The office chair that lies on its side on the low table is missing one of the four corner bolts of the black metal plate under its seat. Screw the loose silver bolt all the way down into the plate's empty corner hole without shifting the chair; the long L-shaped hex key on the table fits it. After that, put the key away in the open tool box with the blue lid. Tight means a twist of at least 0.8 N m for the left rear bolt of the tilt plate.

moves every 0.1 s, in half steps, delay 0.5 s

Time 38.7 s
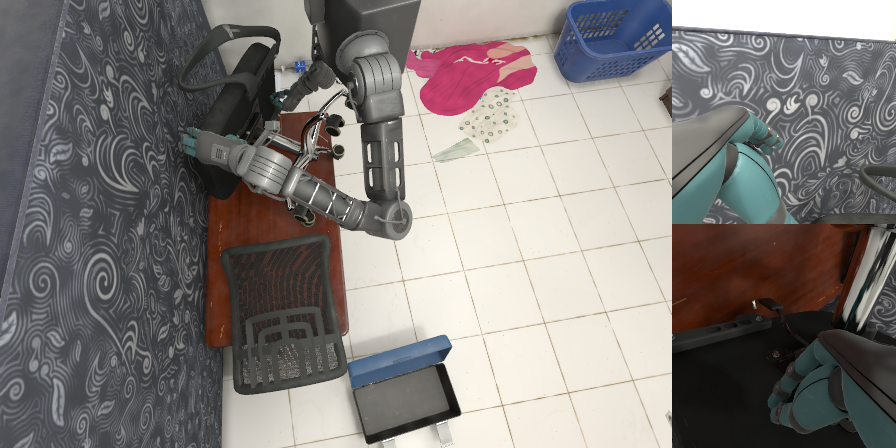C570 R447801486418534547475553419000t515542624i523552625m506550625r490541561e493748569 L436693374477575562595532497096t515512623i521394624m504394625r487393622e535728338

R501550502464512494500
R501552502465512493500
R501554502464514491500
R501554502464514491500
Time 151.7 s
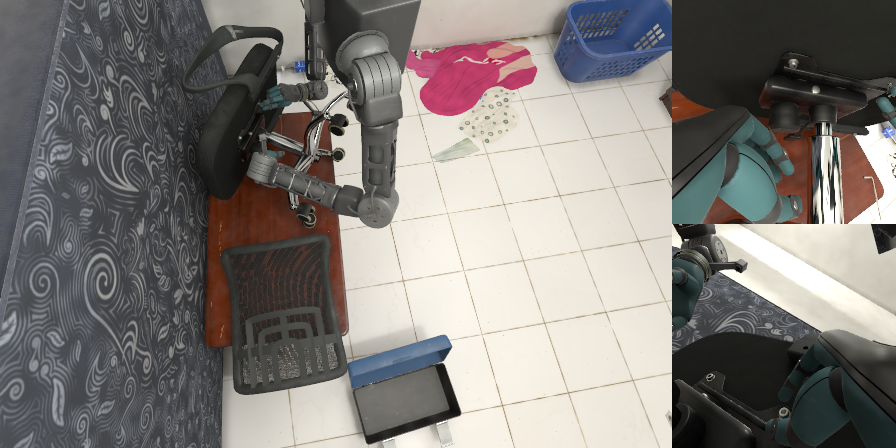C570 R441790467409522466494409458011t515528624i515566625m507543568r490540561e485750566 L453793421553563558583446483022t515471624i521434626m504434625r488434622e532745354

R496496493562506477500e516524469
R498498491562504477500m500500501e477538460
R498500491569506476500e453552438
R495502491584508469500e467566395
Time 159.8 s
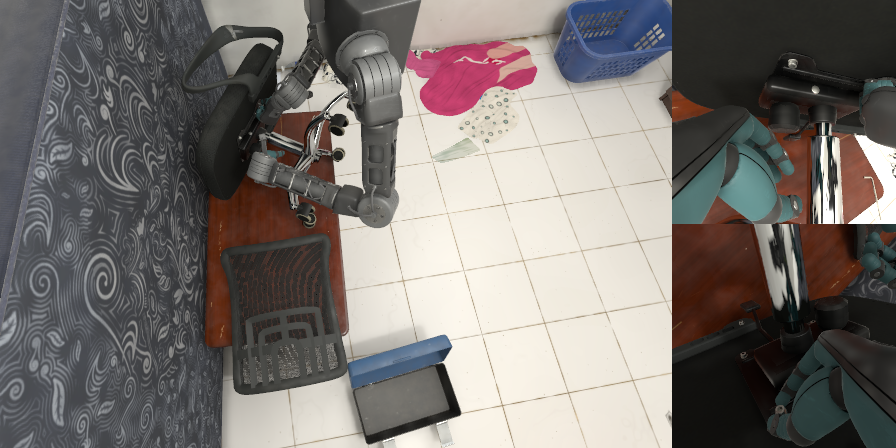C570 R439789467446543572469569435002t515533625i516558626m506544574r490540566e495762532 L453793421553563558583446483022t515471624i521434626m504434625r488434622e532745355

R501496510421492530500i501491497m500500497r500500497
R498496507422492531500t500509497i501490497m500500497r500500497e487436618
R496496508425492529500i502490496m500500497
R496498508432492525500m500500497r500500497e497454565
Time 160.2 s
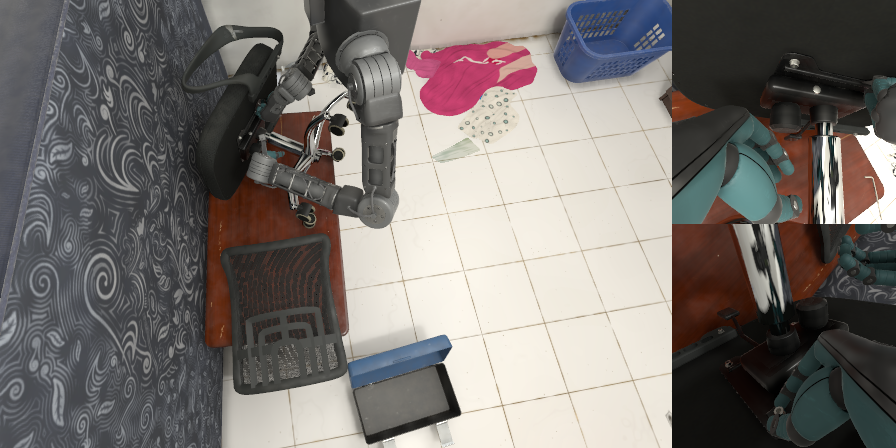C570 R439789467440554559465549420001t515533624i516556625m506544573r490540565e496760540 L453793421553563558583446483022t515471624i521434626m504434625r488434622e532745355

R496500508437494524500e492468543
R498502507437494527500t499510497i501492497m500500497r500501497e471482527
R496504508434494527500e445494512
R496504508429494528500m500500497r500501498e444510492
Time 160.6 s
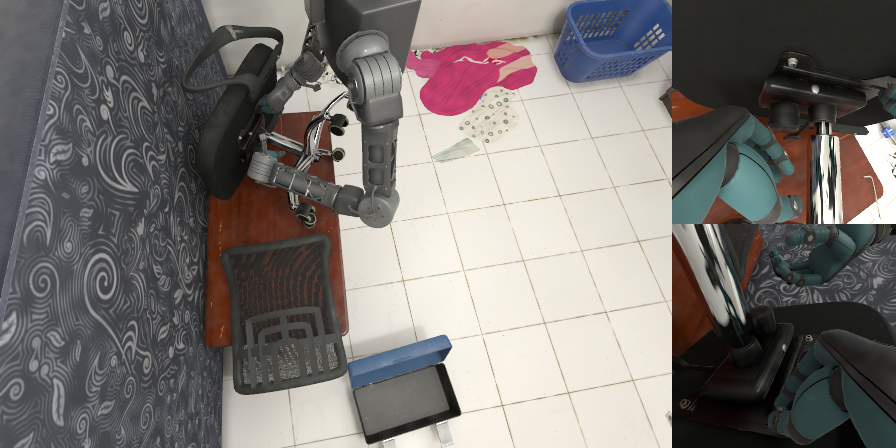C570 R440790467426563523466493406000t516536624i516555625m506544570r490541561e497749566 L453793421553563558582446483022t515471624i521434626m504434625r488434622e532745355

R495504507425492529500
R497506505421492530500
R497506505421492530500t500509497i501491497m500501498r500501499
R495508504419494528500
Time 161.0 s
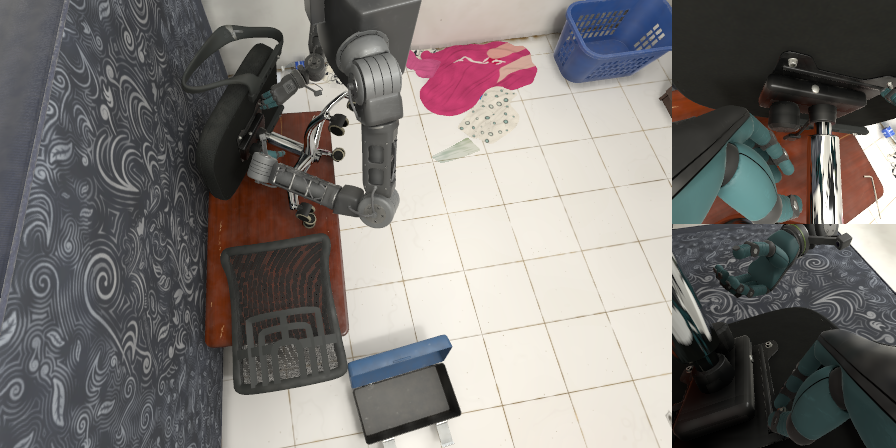C570 R440790468415551488477443421000t516536624i517555625m507544566r490541557e491742577 L453793421553563558583446483022t515471624i521434626m504434625r488434622e532745354

R495508504424494527500
R497504503449496520500
R497500503476500509500
Ri501494498
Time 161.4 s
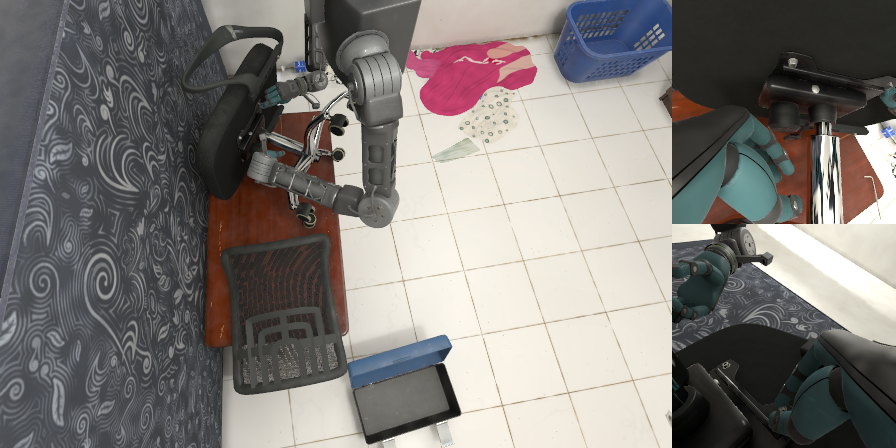C570 R440790468409524465493411455000t515536624i517555625m507544564r490542556e484746572 L453793421553563558583446483022t515471624i521434626m504434625r488434622e532745355

Rt500507498i501496498
R498500504t500506498
Rt500502499i500498499
R497500505t500499500i500501500
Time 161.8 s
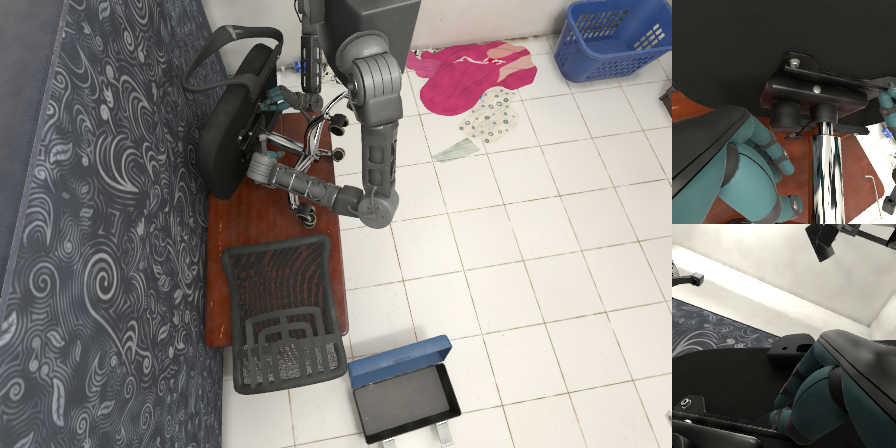C570 R440790467410492457510401498000t516537623i517553624m507545562r490543556e482756554 L453793421553563557583446483022t515471624i521434626m504434625r488434622e532745354

Rt499497500i499503500
Rt499495500i499504500
Rt499493500i498509500m500500502r500499504
Rt499493501i498510501m500499507r500498506
Rt500497501i499508501m500499505r500497507
R502500499i500503501m500499507r500499506
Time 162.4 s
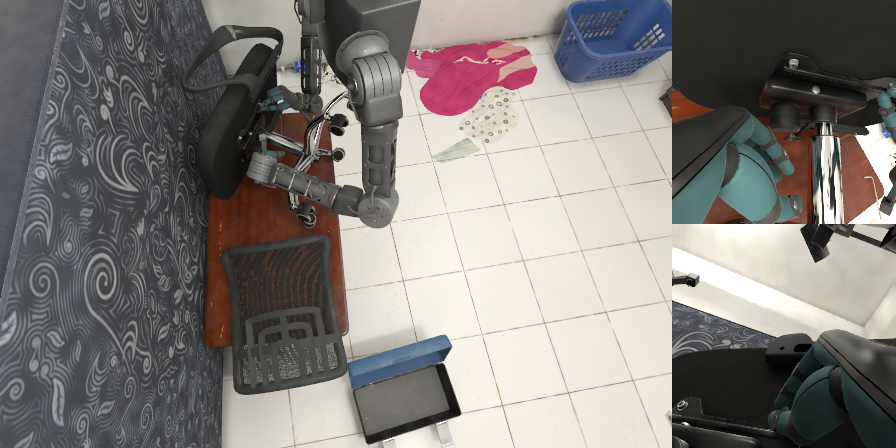C570 R440790467410492457510401498000t516536624i517554624m507545562r490543556e482756554 L453793421553563558583446483022t515471624i521434626m504434625r488434622e532745355

R503500497t500501500i500499500m500500505r500500504
R507500496504500499500m499500505
R507496496538504486500r500500502
R506492498575508471500m500500502r500500501
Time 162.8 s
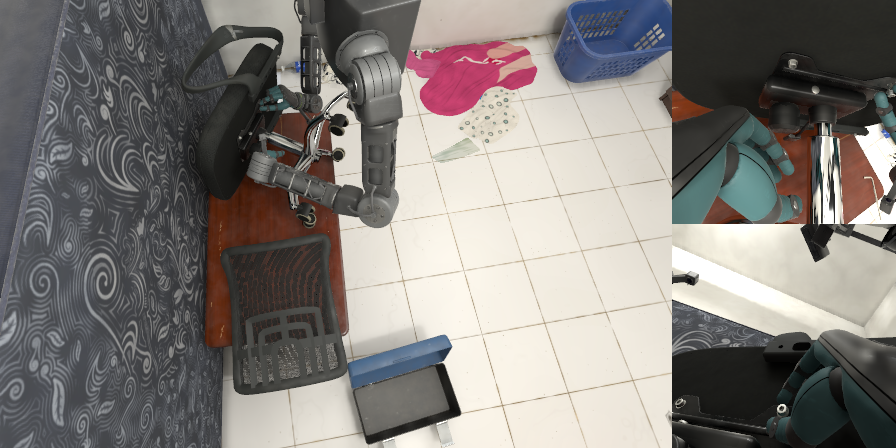C570 R439790468410492458510401498009t515529624i515563625m507545565r490541559e482756554 L453793421553563558583446483022t515471624i521434626m504434625r488434622e532745355

R504490499595510464500
R502490496598510465500m500500501
R501490489588506468500e553456554
R501490489573504472500
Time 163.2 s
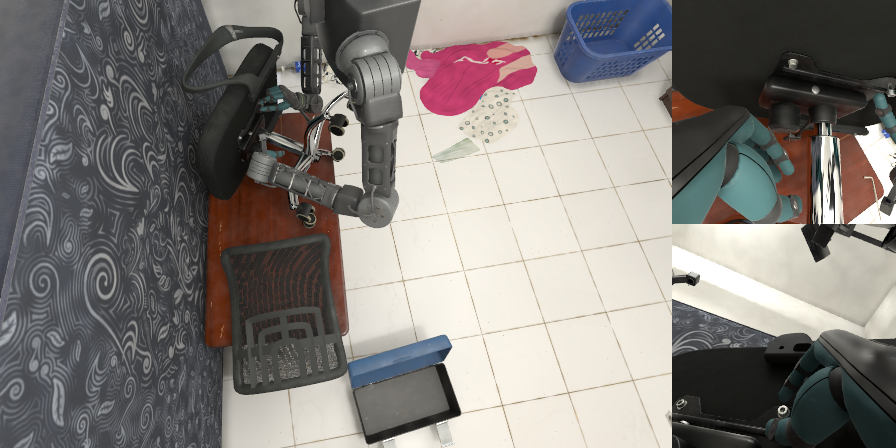C570 R440790468410492458510401497011t515529624i515565625m507544572r490540565e482756554 L453793421553563558583446483022t515471624i521434626m504434625r488434622e532745355

R501494492566504476500
R498496494563506479500
R498496494562506477500e532518470
R498496491562506477500e488532463
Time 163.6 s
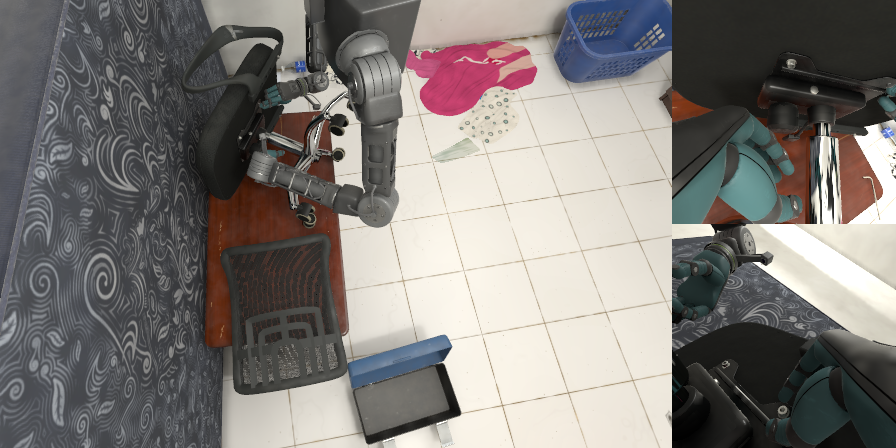C570 R440790468410534473487419443010t515529624i515565625m507544574r490540566e486746572 L453793422553562558583446483022t515471624i521434626m504434625r488434622e532745355

R498498491564506477500e452546449
R494502492578506471500e458562413
R494506492591508465500e482572369
R494506490600508461500e495570335
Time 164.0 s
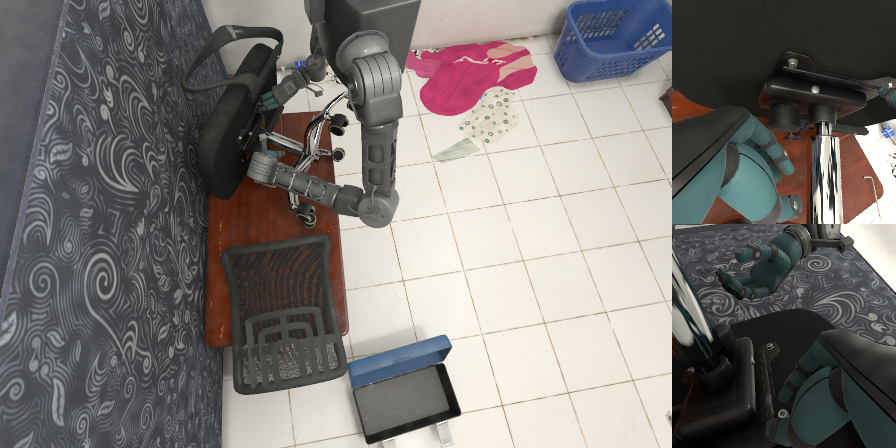C570 R441790467418557500472459413010t515529624i515565625m506543574r490540566e499743574 L453793421553563558583446483022t515471624i521434626m504434625r488434622e532745355

R494506490600510461500
R494502492569506473500
R496500498531504487500
hold
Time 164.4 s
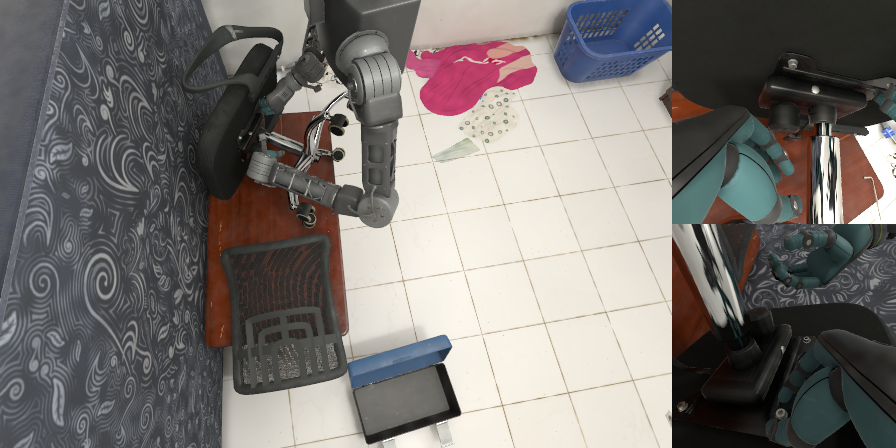C570 R440789467429562532464507407010t515529624i515565625m506543574r490540566e494751563 L453793422553563558583446483022t515471624i521434626m504434625r488434622e532745355

hold
hold
hold
R502498499t500505500i501495500
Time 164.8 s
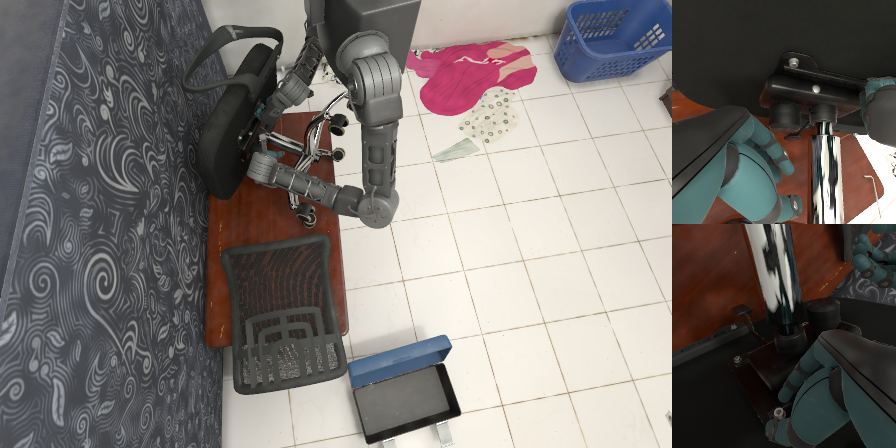C570 R439789466445545570469567433010t515529624i515565625m506543574r490540566e492762534 L453793421553563557583446483022t515471624i521434626m504434625r488434622e532746354

R503496500
Rt500505500i501495500
Rt500505500i500495500
Rt500504500i500495500
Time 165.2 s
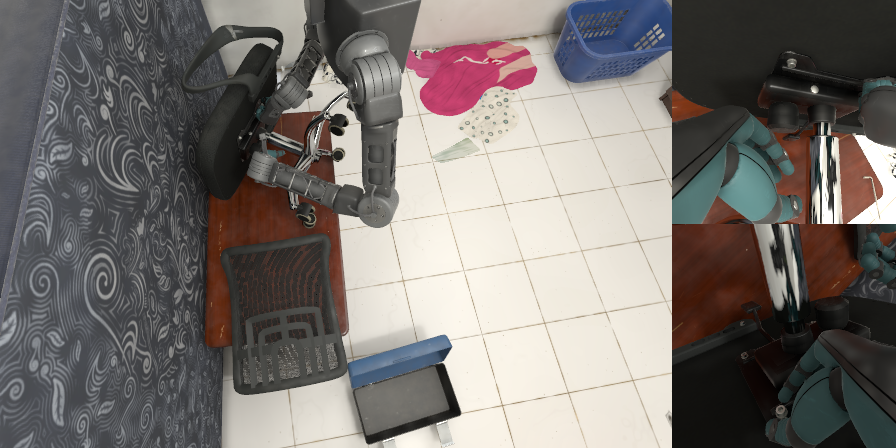C570 R439789467446544572469570435010t515529624i515565625m506543574r490540566e492762532 L453793422553563558583446483022t515471624i521434626m504434625r488434622e532746354

R500500500495498504500t499500500i500495500
R503498503471496512500t500503499i501497499
R502496509443494522500t500508497i501494497m500500498r500500499
R503496513425494529500t501514495i501492496m500500497r500500497
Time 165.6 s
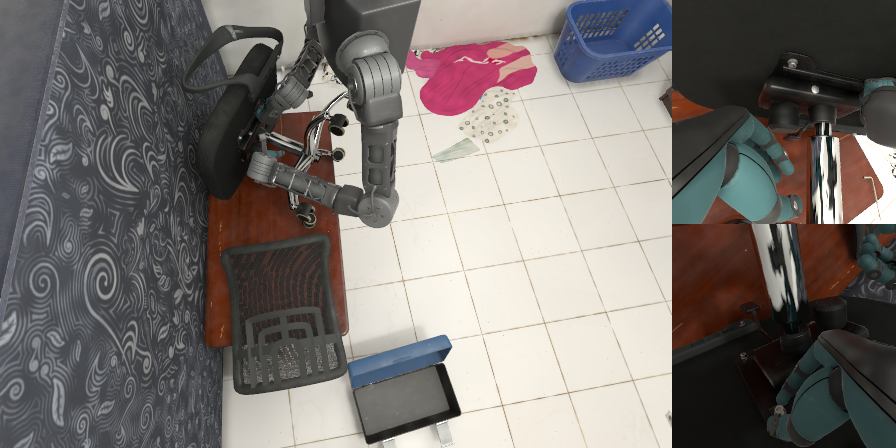C570 R439789467446544572469570435003t515533624i516560625m506544574r490540566e492762532 L453793421553563558583446483022t515471624i521434626m504434625r488434622e532746354

R503496513421492530500t501514496i501492497m500500497
R501498510421492530500t501511497i501490497m500500497r500500497
R498498510422492529500i502490497m500500497r500500497
R498500510427492528500m500500497
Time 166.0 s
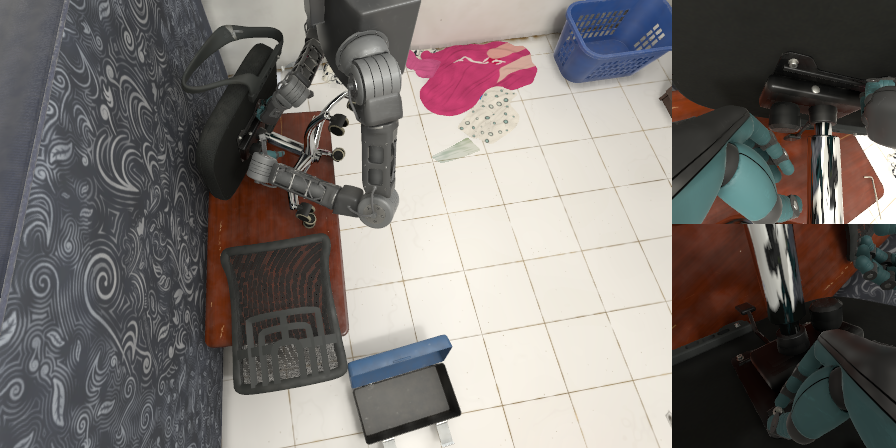C570 R439789466444547568468563430002t515533625i516556626m506544574r490540566e492762536 L453793421553563557583446483022t515471624i521434626m504434625r488434622e532746354

R498504510431492527500m500500497r500500497
R499506508432492525500
R498506507434492524500m500500497r500501497
R498508507432492525500
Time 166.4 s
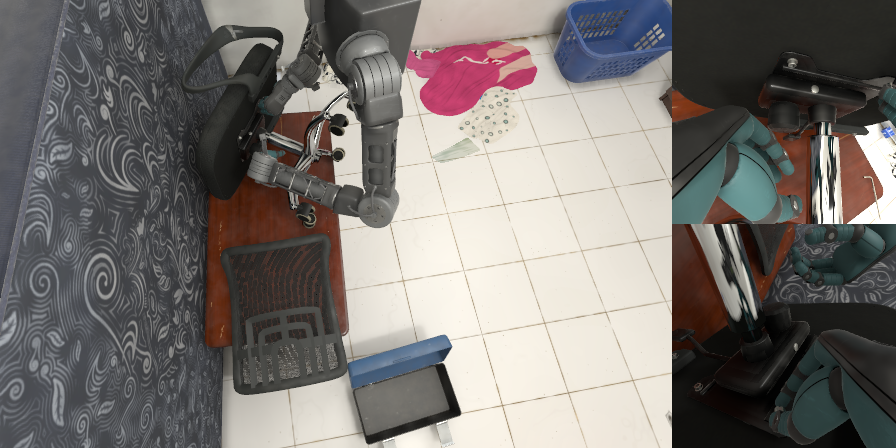C570 R440789467430562535464512407000t515536624i516556625m506544571r490540563e494752562 L453793421553563558583446483022t515471624i521434626m504434625r488434622e532746354

R497508505429494528500t503511496m500500497r500501498
R497510505424494530500
R495510504421492530500t503510497m500501498r500501498
R497510503419490531500
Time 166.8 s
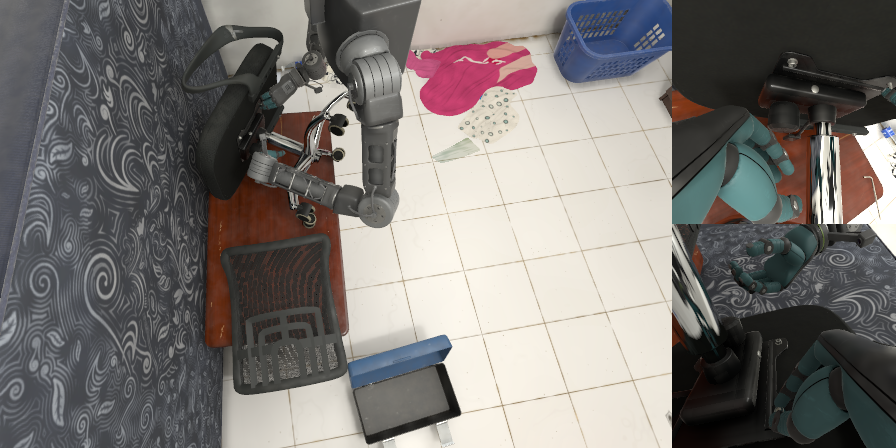C570 R440789468417556497473455415000t515536624i517556625m506544567r490540559e491742577 L453793421553563558583446483022t515471624i521434626m504434625r488434622e532746354

R496510501419492531500
R496508498428494526500
R497504497456496516500
Re505512472
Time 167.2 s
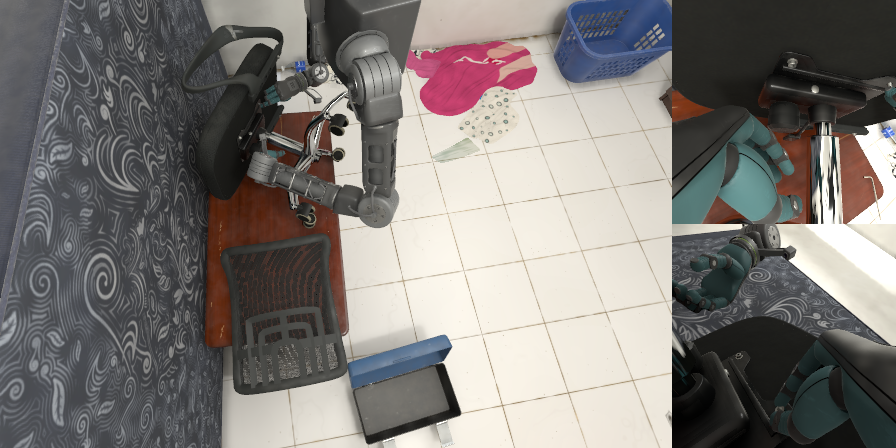C570 R440790468410535473486420441000t515537624i517557625m506544564r490542557e486744574 L453793422553563558583446483022t515471624i521434626m504434625r488434622e532746354

hold
hold
hold
Rt499506498i500494498
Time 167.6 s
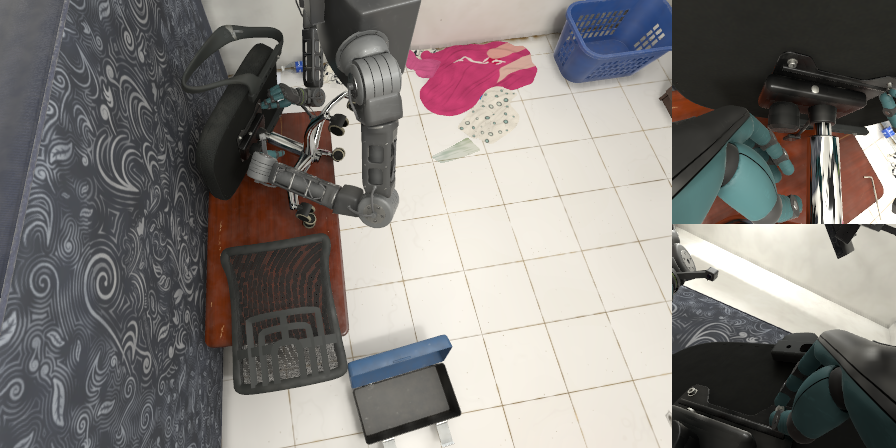C570 R440790468409498458507401491000t515537624i517557625m506545563r490542556e482755558 L453793421553563557582446483022t515471624i521434626m504434625r488434622e532746354

R501502504t500501500i500499500
Rt500498500i500502500
Rt500496500i500503500
Rt499493500i499507500m500500501r500500501
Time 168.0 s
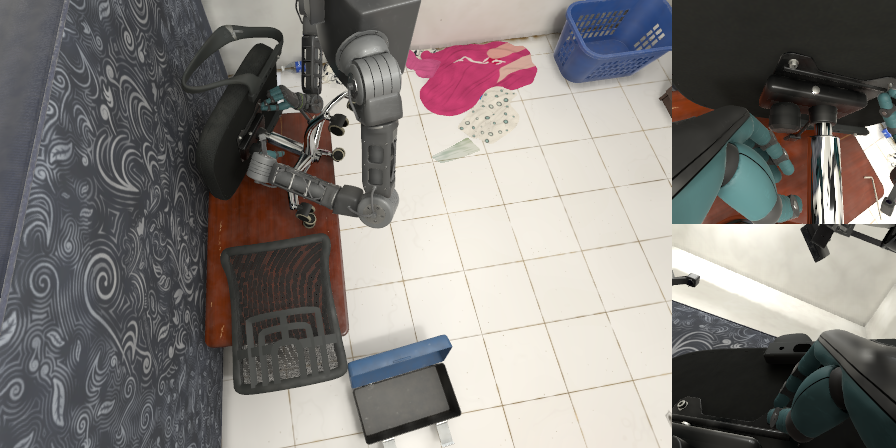C570 R440790468410492457510400498000t518538624i517554625m506545563r490542556e483756554 L453793421553563558583446483022t515471624i521434626m504434625r488434622e532745355

Rt498492500i499508500m500498504r500499505
Rt498495500i498508500m500499503
Ri499504500m500499507r500499505
Rt499500500i500501500m500500505r500499505
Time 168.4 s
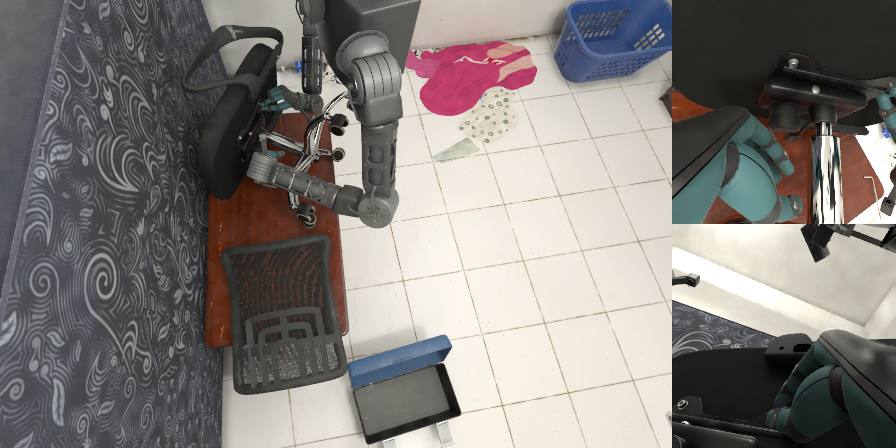C570 R440790468410492457510400498000t518536624i517556625m506545563r490542556e483756554 L453793421553563558583446483022t515471624i521434626m504434625r488434622e532745355

Ri500499500m500500503r500499505
Rm500500502
Rm500500502r500500502
hold
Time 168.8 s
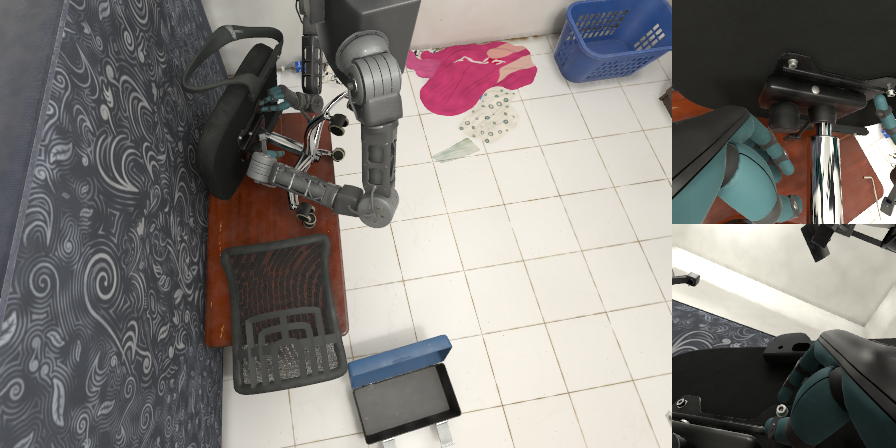C570 R440790468410492457510400498010t516529624i515565625m506544567r490541560e483756554 L453793421553563558583446483022t515471624i521434626m504434625r488434622e532745355

Rm500500502
Rm500500502
hold
hold
R500500503
